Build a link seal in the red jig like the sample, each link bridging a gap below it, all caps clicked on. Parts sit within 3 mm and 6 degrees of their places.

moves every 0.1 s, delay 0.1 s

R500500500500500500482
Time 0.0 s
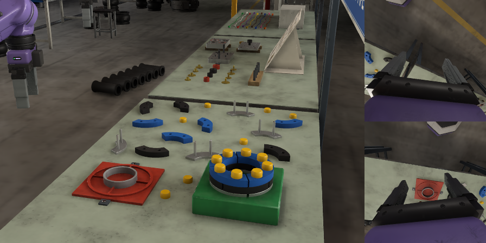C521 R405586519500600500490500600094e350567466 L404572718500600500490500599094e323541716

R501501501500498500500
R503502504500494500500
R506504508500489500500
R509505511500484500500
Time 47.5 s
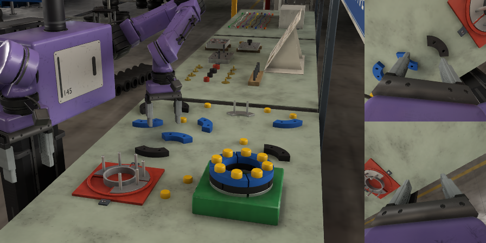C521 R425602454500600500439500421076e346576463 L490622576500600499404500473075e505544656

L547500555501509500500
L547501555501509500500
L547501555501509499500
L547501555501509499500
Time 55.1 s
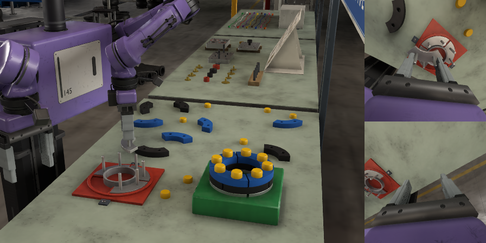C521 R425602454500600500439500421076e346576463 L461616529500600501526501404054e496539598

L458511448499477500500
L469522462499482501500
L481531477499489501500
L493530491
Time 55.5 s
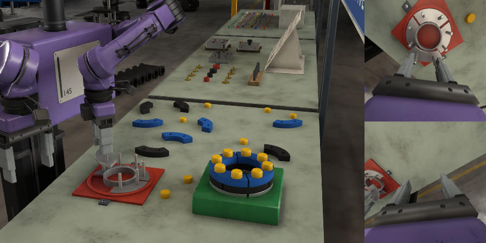C521 R425602454500600500439500421076e346576463 L449619514501600501547501412054e488543586

L498522497
L500511500
L500505500
hold
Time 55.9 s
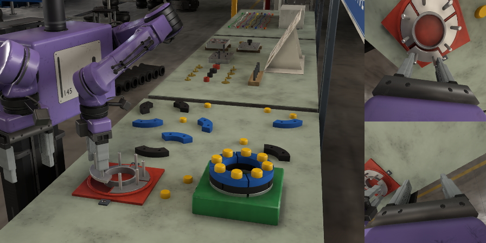C521 R425602454500600500439500421076e346576463 L447627512500600500551500414054e487548582

hold
hold
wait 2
L499500500
L499503501
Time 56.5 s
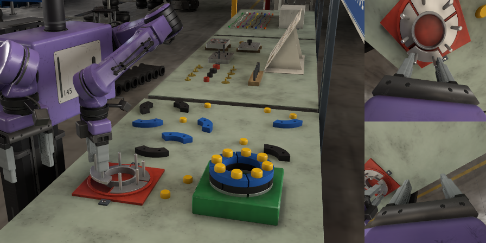C521 R425602454500600500439500421076e346576463 L447628512500600500551500414054e487548582

L499505501
L500506501
L500506500
L500506500
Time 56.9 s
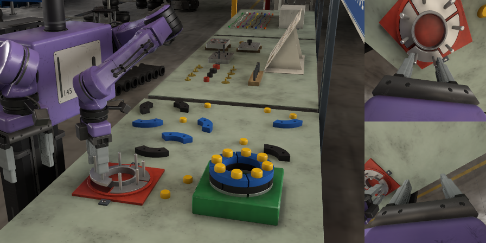C521 R425602454500600500439500421076e346576463 L447629512500600500551500414054e487549582

L500507500
L500507501
L500507501
L500506501
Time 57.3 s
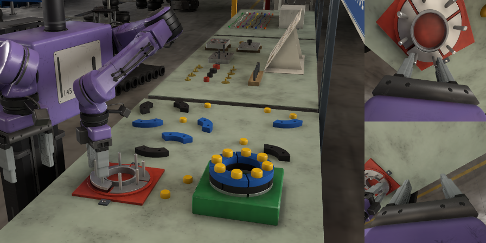C521 R425602454500600500439500421076e346576463 L447632512500600500551500414054e487551581

L500506500
L500506500
L500505500
hold
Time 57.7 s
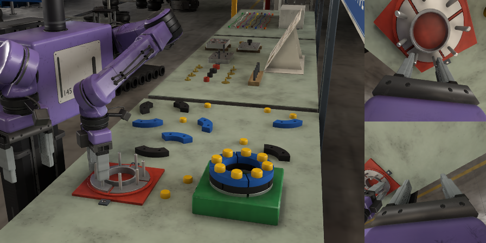C521 R425602454500600500439500421076e346576463 L447635512500600500551500414054e487552581

hold
hold
L500500500500500500510
hold
hold
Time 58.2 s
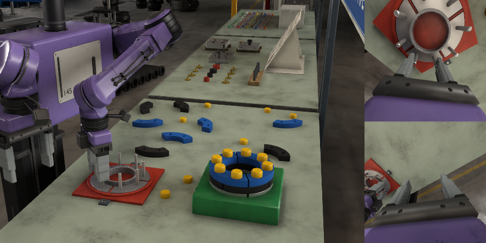C521 R425602454500600500439500421076e346576463 L447635512500600500551500414063e487552581

hold
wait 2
L500494501
L500488501
L500479500
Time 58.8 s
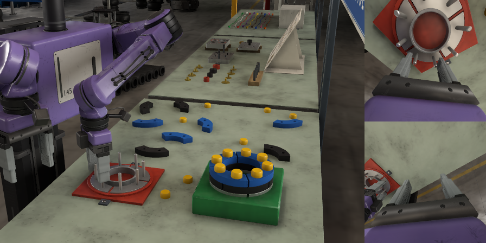C521 R425602454500600500439500421076e346576463 L447633512500600500551500414064e487551581

L502474501
L512474505500504500500
L526479511500509500491
L544485518500515500500
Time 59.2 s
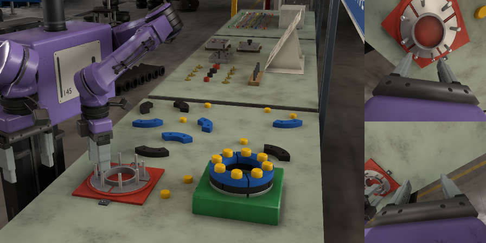C521 R425602454500600500439500421076e346576463 L450625513500600500548500412064e489547584

L557490523500518500500
L566494527500521500500
L568496528500522500500
L569498529500522499500
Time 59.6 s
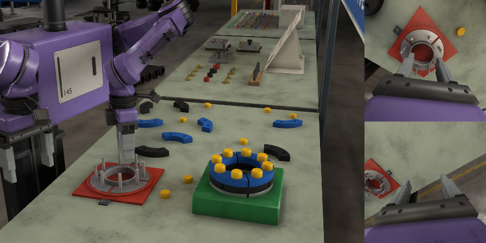C521 R425602454500600500439500421076e346576463 L467623520500600499530500405055e496545594

L569499528500522499500
L569500528501522499500
L569500528501523500500
L569500528501523500500
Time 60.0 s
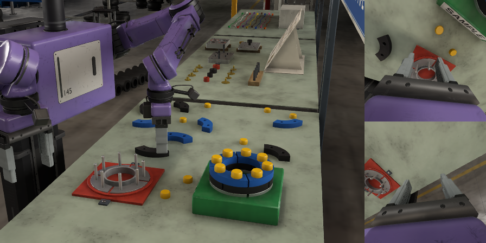C521 R425602454500600500439500421076e346576463 L490623530500600499505500400055e504545608

L569500528500522500500
L569500529500522499500
L569500529500522499500
L569500529500523499500
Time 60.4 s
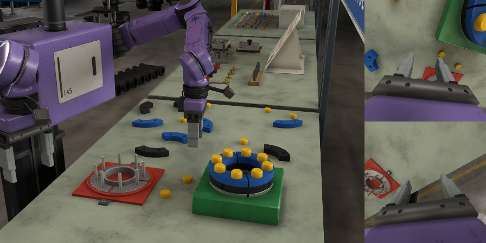C521 R425602454500600500439500421076e346576463 L515623540500600500476500403055e509546622

L569499528500523500500
L569500528500523500500
L570501528500522500500
L569503528500522499500
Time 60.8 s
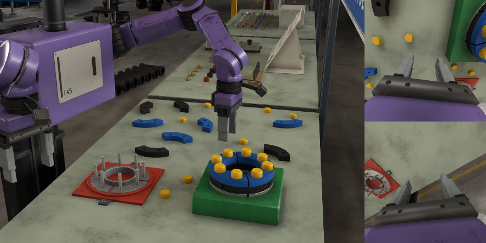C521 R425602454500600500439500421076e346576463 L535623549499600499455499411055e510548626

L569506528500522499500
L568511528500523499500
L566517527500523499500
L557526523500521499500
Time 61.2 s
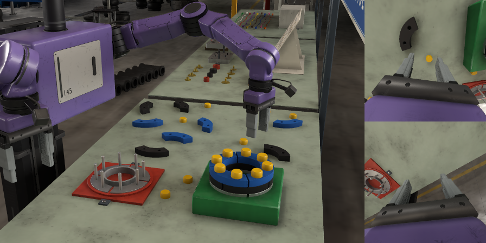C521 R425602454500600500439500421076e346576463 L561626559499600500432499427055e512554626

L545532518500519499500
L528530511500514499500
L515523505500509499500
L505513501500505499500
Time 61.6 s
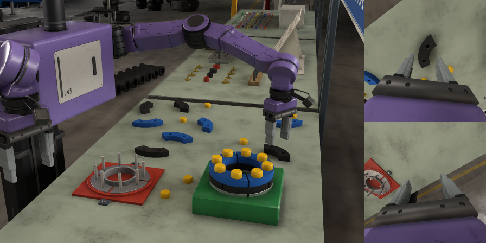C521 R425602454500600500439500421076e346576463 L573635564499600500420499440055e513563621

L501506500
hold
hold
hold
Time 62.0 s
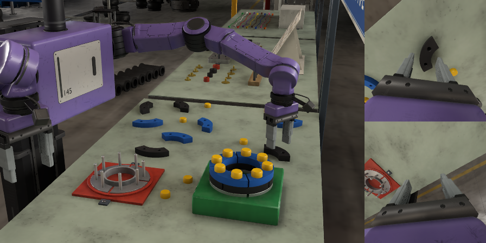C521 R425602454500600500439500421076e346576463 L573637564500600500419500442055e513564621

hold
L499506499
L499511498501501500500
L499515498
L500513498
hold
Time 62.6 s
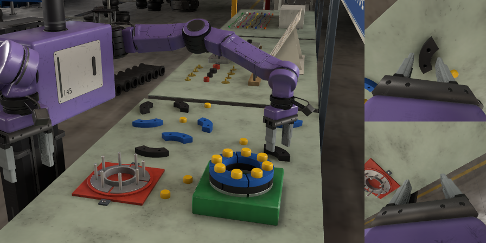C521 R425602454500600500439500421076e346576463 L573639564500600500418500442055e513565620

L500504500
hold
L500500500499500500460
L500500500500500500460
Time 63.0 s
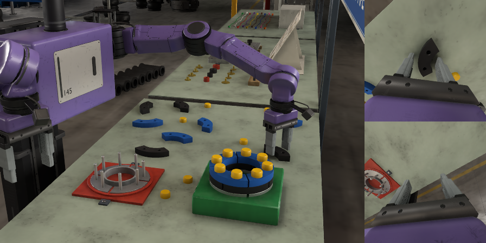C521 R425602454500600500439500421076e346576463 L573641564500600501418500443055e513567619

L500500500500500500460
L500500500500500500490
L500500500500500500490
L500500500500500500490
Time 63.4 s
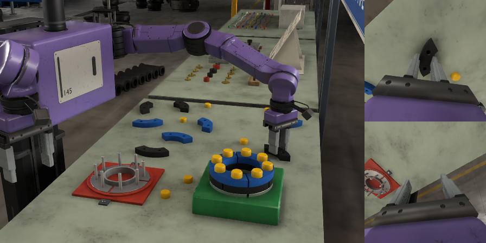C521 R425602454500600500439500421076e346576463 L573641564500600500418500443030e513567619

L500500500500500500490
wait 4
L499491500500501500500
L498480499500502500500
L491465496500506499500
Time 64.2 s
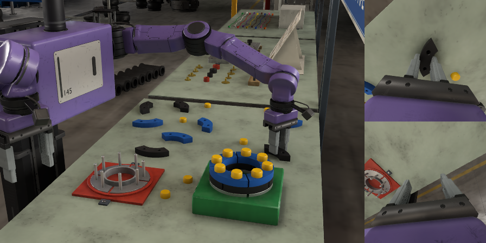C521 R425602454500600500439500421076e346576463 L573641564500600500418500443029e513566619

L480455491500509500500
L465455484500513500500
L453461478500514500500
L443472473500515500500
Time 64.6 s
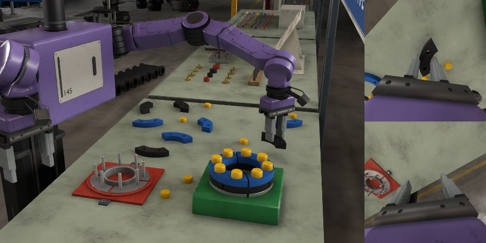C521 R425602454500600500439500421076e346576463 L568629561501600500413501450029e513558623

L438480471500515501500
L436488470500515501500
L435493470500515501500e493483494
L434497469500515501500e493486490
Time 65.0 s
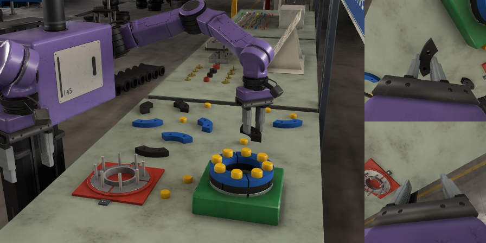C521 R425602454500600500439500421076e346576463 L546620551501600500405501468029e510549625

L434498469500515501500
L434499469500515501500
L435500469500515500500
L435500469500515500500
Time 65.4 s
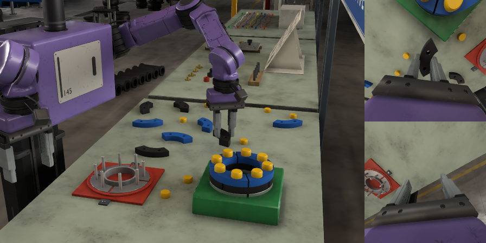C521 R425602454500600500439500421076e346576463 L527620541500600500402500482029e508546621

L435500470500515500500
L435500470500515501500
L435501470500515501500
L435503469499515501500
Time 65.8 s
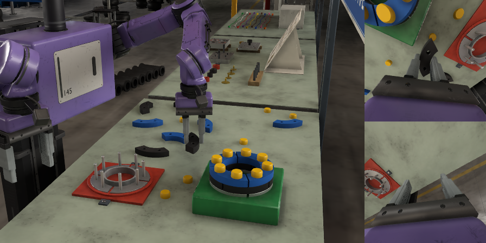C521 R425602454500600500439500421076e346576463 L503620530501600500400501502029e504544609

L436504470499514500500
L440505472499513500500
L448507476500512500500
L462508482500509501500
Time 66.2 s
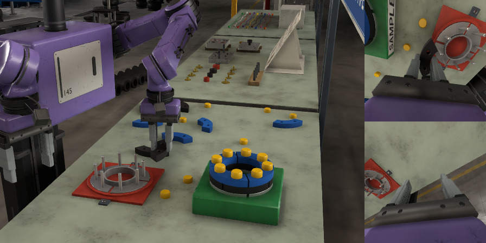C521 R425602454500600500439500421076e346576463 L483621520501600500402501517029e499545598

L476509489500506501500
L488506495
hold
hold
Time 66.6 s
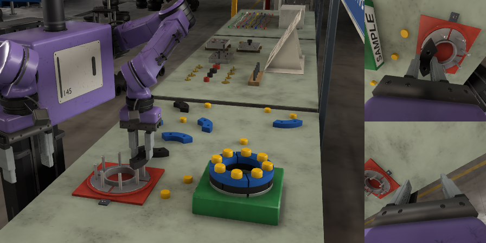C521 R425602454500600500439500421076e346576463 L475624516500600500403500524029e497546594

hold
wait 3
L501501500500501500500
L501502499500502499500
L501505499
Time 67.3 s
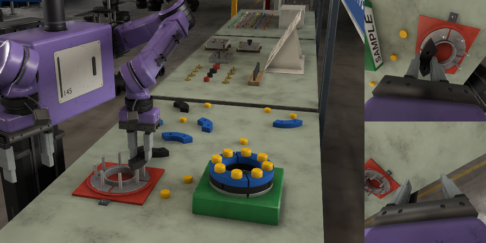C521 R425602454500600500439500421076e346576463 L475624516500600500403500525029e497547593

L500506499
L500507500
L500506500
L500506501
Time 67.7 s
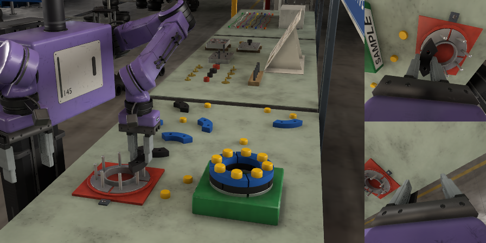C521 R425602454500600500439500421076e346576463 L475626515501600500403501526029e497548593

L500507501
L501508500
L501508500
L501507500
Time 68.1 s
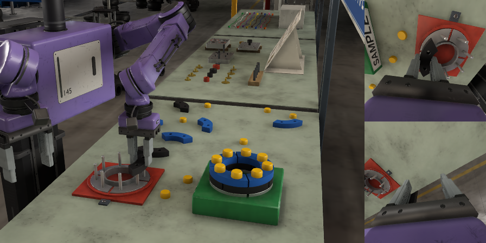C521 R425602454500600500439500421076e346576463 L474628516501600500403501526029e497548593

L500507500
L500507500
L500506500
L500506500
